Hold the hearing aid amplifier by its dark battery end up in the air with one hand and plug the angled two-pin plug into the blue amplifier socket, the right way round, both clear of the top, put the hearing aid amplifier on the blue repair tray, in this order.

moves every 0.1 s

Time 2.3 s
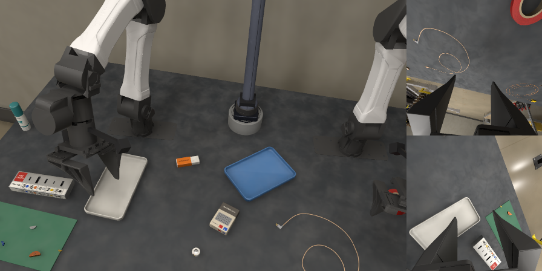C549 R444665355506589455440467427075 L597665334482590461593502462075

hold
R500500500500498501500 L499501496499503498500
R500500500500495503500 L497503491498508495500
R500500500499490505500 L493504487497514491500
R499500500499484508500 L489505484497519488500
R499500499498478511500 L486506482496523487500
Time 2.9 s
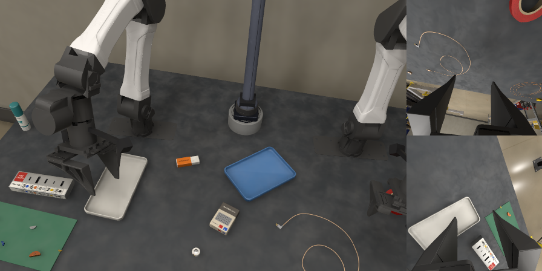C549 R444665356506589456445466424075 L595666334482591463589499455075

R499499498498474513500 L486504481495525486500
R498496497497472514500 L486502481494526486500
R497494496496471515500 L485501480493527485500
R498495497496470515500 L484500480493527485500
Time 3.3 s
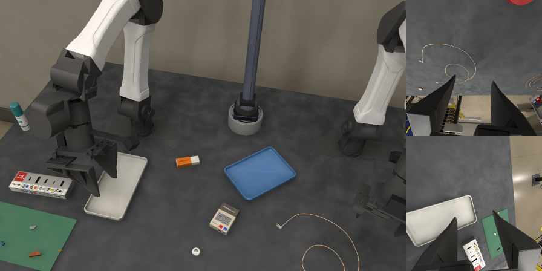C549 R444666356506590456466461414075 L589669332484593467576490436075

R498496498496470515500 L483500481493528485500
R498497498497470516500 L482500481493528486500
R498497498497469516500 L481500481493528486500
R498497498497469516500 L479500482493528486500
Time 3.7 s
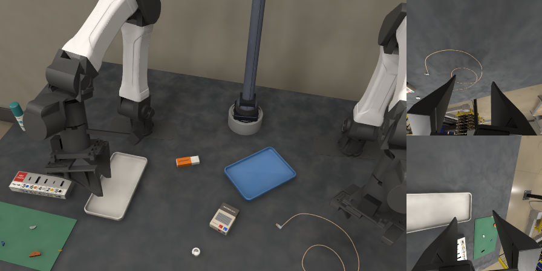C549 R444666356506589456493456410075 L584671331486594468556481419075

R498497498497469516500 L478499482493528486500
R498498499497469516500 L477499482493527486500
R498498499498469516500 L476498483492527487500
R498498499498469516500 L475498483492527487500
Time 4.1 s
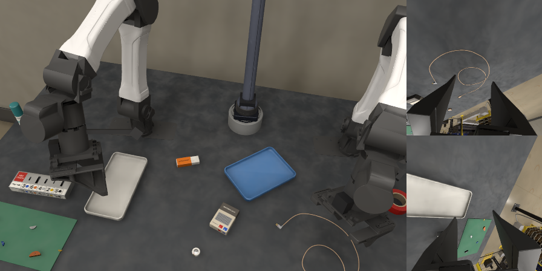C549 R444665355507589455522455414075 L577673330489595470531474409075

R498499499498470516500 L474498485492528487500
R497499500498470517500 L473498486493528487500
R497500501498470517500 L472498486493528487500
R496499500499470517500 L471497486492528487500
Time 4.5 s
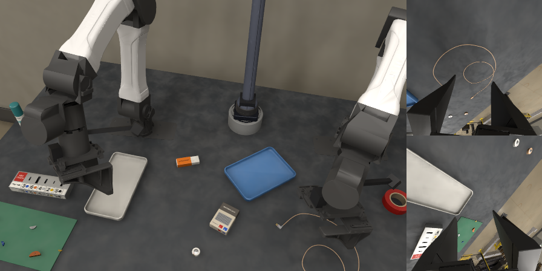C549 R445665355508589454548457424075 L570674330491595470504470405075

R495499500499470517500 L470497487492528487500
R495499500499471517500 L469497489492528487500
R495500501499471517500 L467497490492528488500
R496500501499471517500 L466497491492528488500
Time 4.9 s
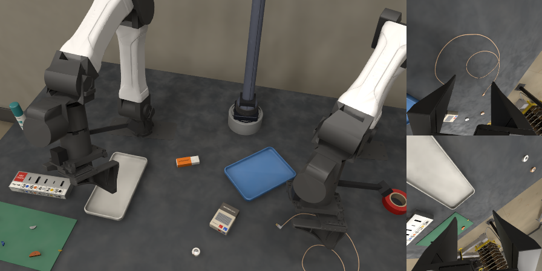C549 R445665355508588454571463440075 L562674331494595468477468408075

R496500501499470517500 L466497493492528488500
R496499500499470517500 L465497494492528488500
R495499500499470517500 L465497496492528488500
R494498500499470517500 L464497497492527488500
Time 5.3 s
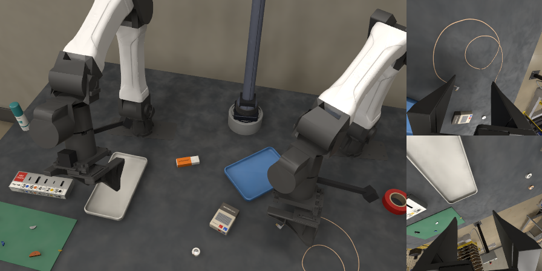C549 R445665355508588454588472461075 L554675333495594467451469419075

R494498500499471517500 L463496498491527488500
R494498500499471517500 L462496499491528488500
R495498500499471518500 L462496501491528489500
R495498500499470518500 L462497502491528489500
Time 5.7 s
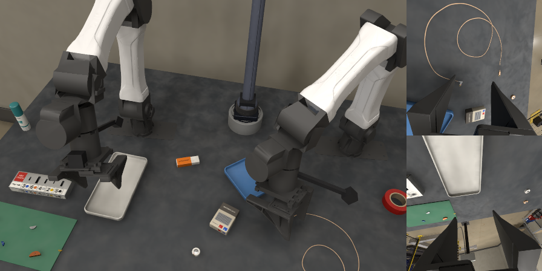C549 R445665355508589454598484485075 L545676336497593464429472435075

R495498500499470518500 L461497504491528489500
R495497500498471517500 L461498506491528488500
R494497500498471517500 L460498508491528488500
R495496500498471517500 L460497509491527488500
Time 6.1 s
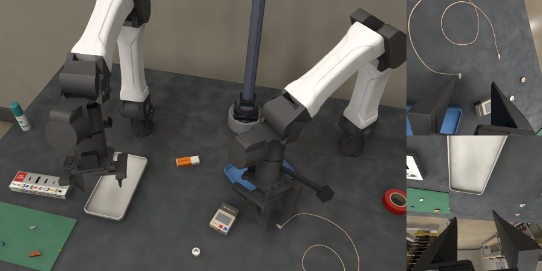C549 R445666355508589455599497511075 L536677340497592460413478456075

R495496501498471517500 L460497510491527489500
R495496501498470518500 L461498512491527489500
R495496502498470518500 L462499515491527489500
R495496503497470518500 L465504517491527488500
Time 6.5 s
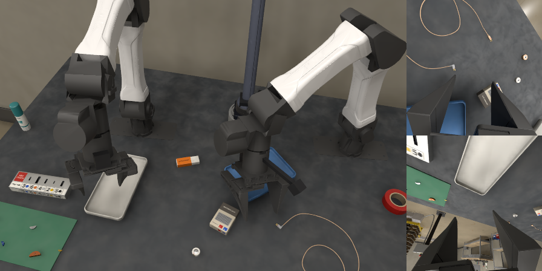C549 R445666354508589455593509535075 L527677346496590457403486480075

R496497504497470517500 L471510519492526487500
R496499506498471517500 L475513518493524487500
R496501506499472517500 L480516516493521488500
R497501505499474516500 L485518513494517489500
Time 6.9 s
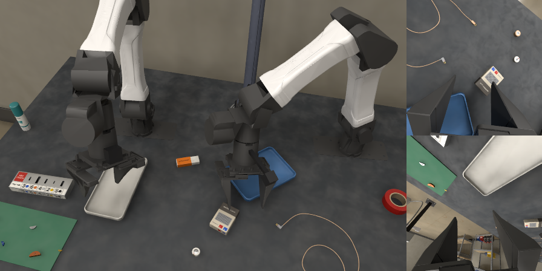C549 R445665354508589454579522557075 L520679352494588453400495503075

R497501505499478514500 L489520510495514491500
R496500505499483511500 L493519506496510493500
L496515503
L498511501
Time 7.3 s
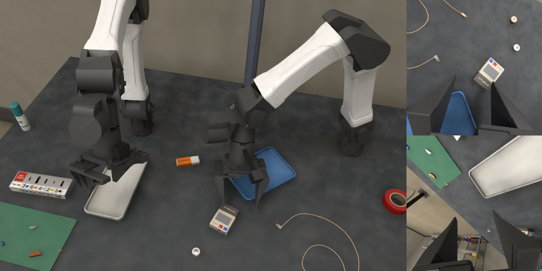C549 R444664354508589455566529569075 L517682355495587451401501512075

hold
R498502505
R498502505
hold
L500507501
L500504501498502498500
L500502501
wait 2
L490502497497503499500
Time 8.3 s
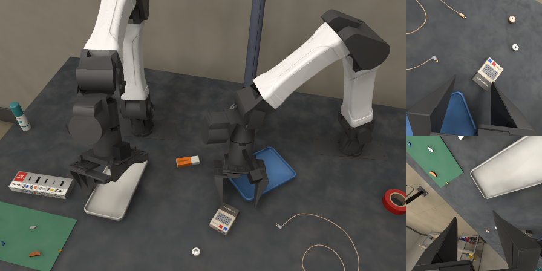C549 R444664354508589455564530570075 L517682355494587451401500513075

L482502494496504500500
L475504493495505500500
L469505493495506501500
L469505493
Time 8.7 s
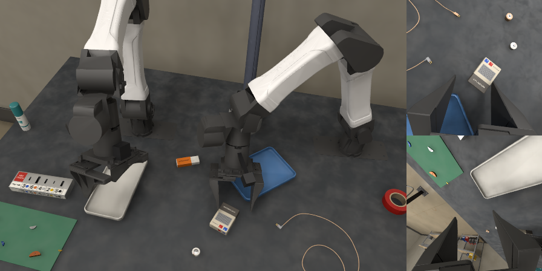C549 R444664354508589455564530570075 L513684354494586450401502516075

L473507495495505502500
L485513498496504499500
L494518500
L491513501496502500500
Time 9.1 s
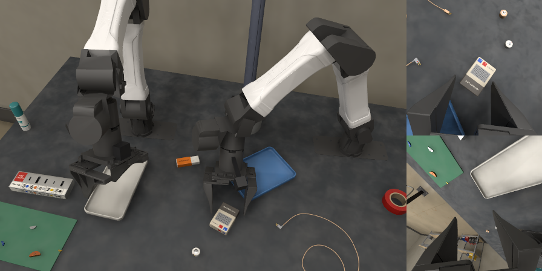C549 R444664354508589455564530570075 L510687353493586449402502518075

L485506502496501503500
L483505504496501503500
L482504506496501502500
L481503505495501503500
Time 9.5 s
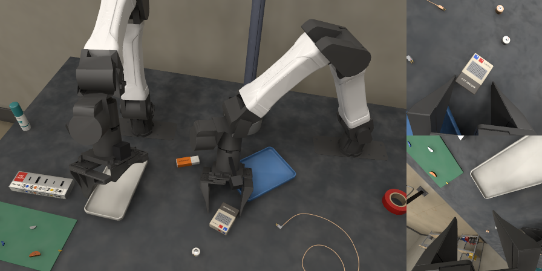C549 R444664354508589455564530570075 L508688355492585448402502519075

L480501504
L481500503
L482501503497500504500
L484501502
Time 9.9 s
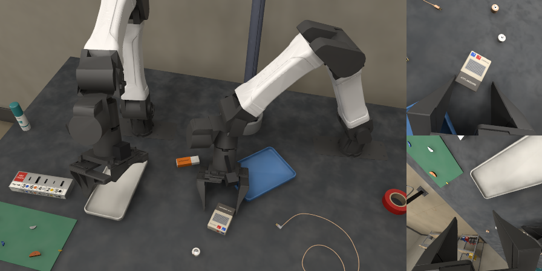C549 R444664354508589455564530570075 L506689356491583445402503520075

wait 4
L490500501
L492500501498500502500
L493500501
hold
hold
L492499500498501501500
L492499500497503500492
L492499499497503499500
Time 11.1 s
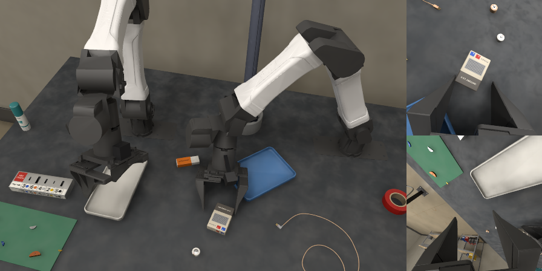C549 R444665354508589455564530570075 L505688356491583445402503520075

hold
hold
L492499500497503500492
hold
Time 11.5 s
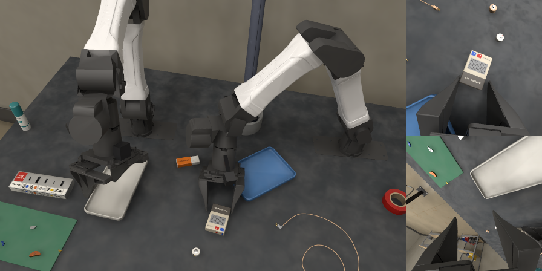C549 R444665354508589455564530570075 L505688356491583445402503521059

L492499500497502500492
hold
L492499500497502500492
hold
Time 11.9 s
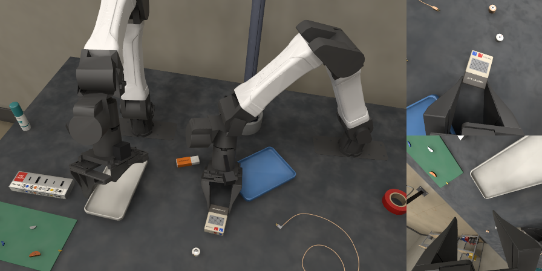C549 R444665354508589455564530570075 L505688356491583445402504521047

L492499500498502500492
hold
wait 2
L491502500499502500510
L489504501500503500500
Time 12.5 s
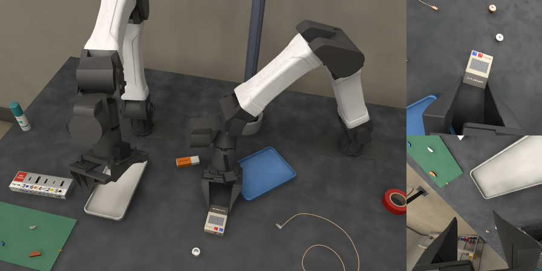C549 R444665354508589455564530570075 L505688356491583445402504521056

L484505503501504501500
L479505504501504502492
L479504505502504503500
L481504505502504503492
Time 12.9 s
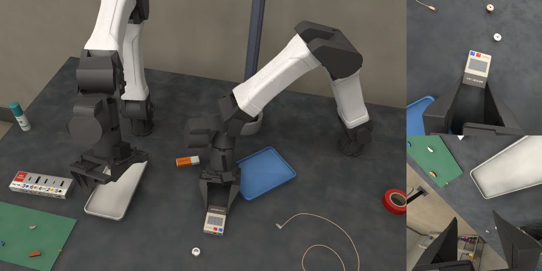C549 R444665354508589455564530570075 L503688356490583445403503522048

hold
hold
hold
L494486499502500503492
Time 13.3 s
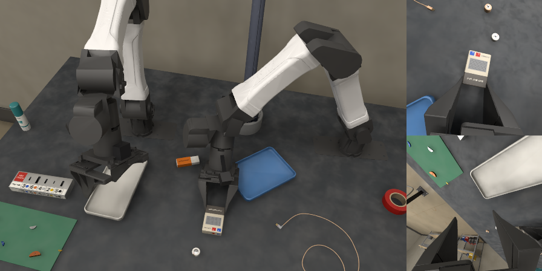C549 R444665354508589455564530570075 L503688356490583445403503523045

L501469493503497505500
L510457482506493508500
L521449472509488511500
L532451462511484515500
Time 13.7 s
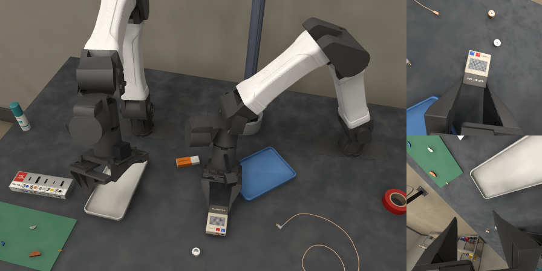C549 R444665354508589455564530570075 L506683351490585449402499517045

L540462457512481517500
L543474460513482517500
R499501503501498503500 L545485465514483517500
R504501498502496502500 L548492471514483518500
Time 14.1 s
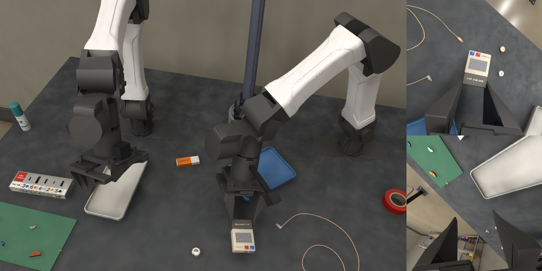C549 R444665354508589455564530571075 L519674337487588455401484498045

R510501491503493501500 L547492474513483519500
R516503486505489501500 L545488475511483522500
R521503481506487502500 L541485475509484524500
R526501477505484502500 L541483477508484526500
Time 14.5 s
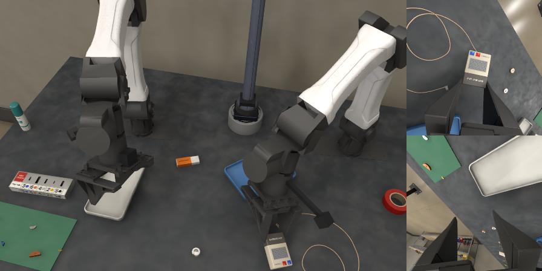C549 R449666351511591459558527577075 L535673328482591462407472477045

R531500476505482502500 L541483479507484526500
R535501476505481502500 L541484483505485526500
R538503476506480502500 L542484485504485527500
R541504477506480502500 L542484488502485527500
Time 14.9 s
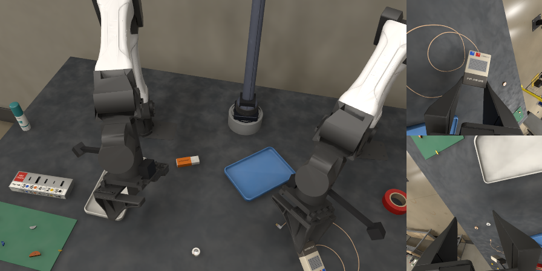C549 R459667343516592465544525586075 L551671322471588463419457460045

R543505479507480502500 L543483489501485527500
R544505481507480502500 L542481491499486527500
R546506483507479502500 L541480493497486527500
R547507486507479502500 L541480496495487527500
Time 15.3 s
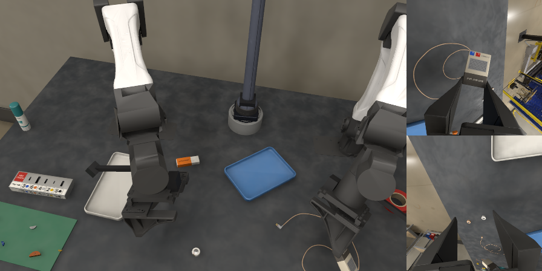C549 R471668336519594473527522594075 L568668319461582458438443446045

R549508489507479503500 L539480499494488527500
R550510492507479503500 L535481501493489525500
R551511494507479503500 L530481503492491523500
R551512497507479503500 L523482503491493521500
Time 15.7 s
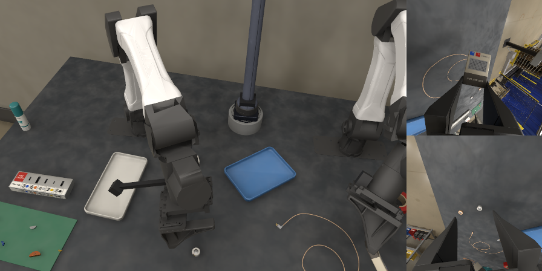C549 R486671332521596481509518598075 L582665320453572449458431441045

R551513499507480503500 L517483503492493519500
R551514502508480503500 L509485501498490520500
R552514505508480503500 L501487499506484523500
R552515508508480503500 L497489498517473531500
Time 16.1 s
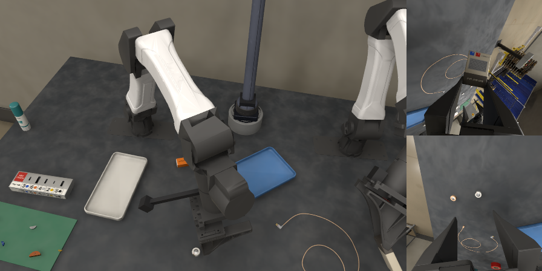C549 R501674331521597488491514599075 L586664321448566445476427436045

R552516511508480503500 L496490497527462539500
R551516514508480503500 L497488495534453546500
R550517516508480504500 L496487494539448550500
R550517518508480504500 L497492497544446553500
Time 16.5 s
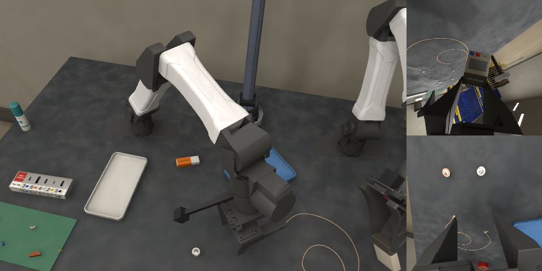C549 R516677333520598495473510596075 L587662319447562442528448419045

R548518521508481504500 L496497502547445555500
R547518524508481504500 L495499504549444556500
R544518526508481505500 L493498505549444556500
R540518527507482505500 L492496505549445557500
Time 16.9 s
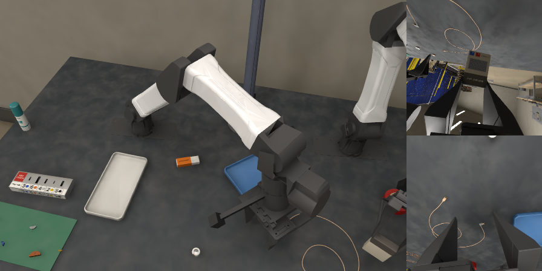C549 R531681337517599502457506590075 L588663319448562442577505437045

R537518528507483505500 L491494504549445557500
R531517528507485505500 L491492502548445557500
R527516526507486505500 L491491501548445557500
R522515523506488504500 L491490500548445557500
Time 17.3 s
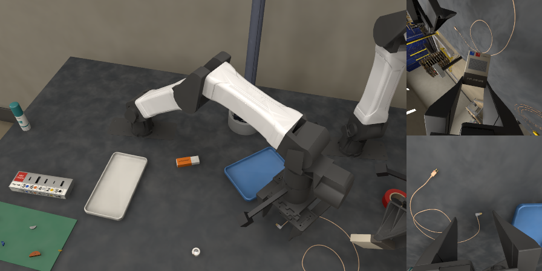C549 R541684343513599506445502584075 L587663320448563442580559493045

R518514521506489504500 L492490499547446556500
R513514518505491503500 L493493499543451551500
R511513515505492503500 L493497500537459543500
R507511512 L494500500527471532500
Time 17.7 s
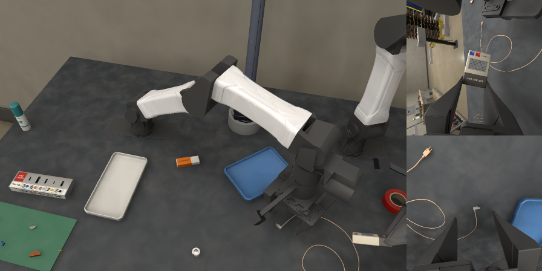C549 R545686347511599509440499580075 L587661321448563442542577547045

hold
R503508507
hold
hold
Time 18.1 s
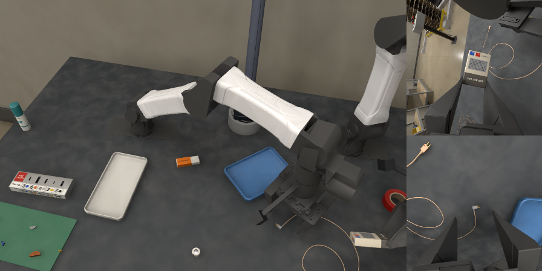C549 R546686347510599510439498579075 L586661320448563443528576559045

hold
L499501499
R504505505502498500500
R505503504502498499500
R505502504
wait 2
R501509504505502500460
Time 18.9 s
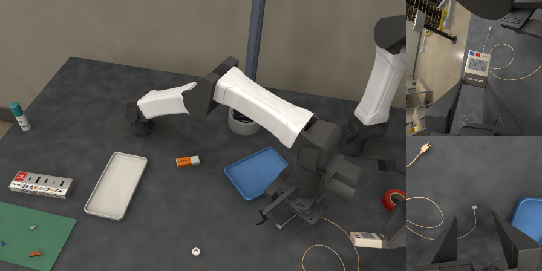C549 R546686347510599510439498579075 L586661320448563443527576560045

R498514504508507502460
R498517505510509502460
R497519506511510503467
R495517507
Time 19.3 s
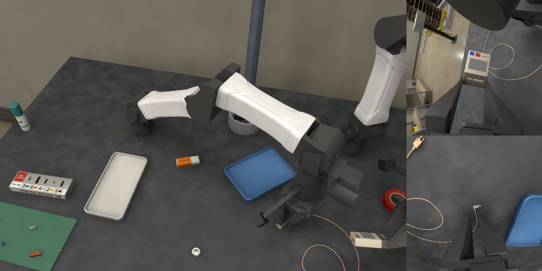C549 R546688347511599513443495582016 L586661320448563443527576560045

hold
hold
hold
hold
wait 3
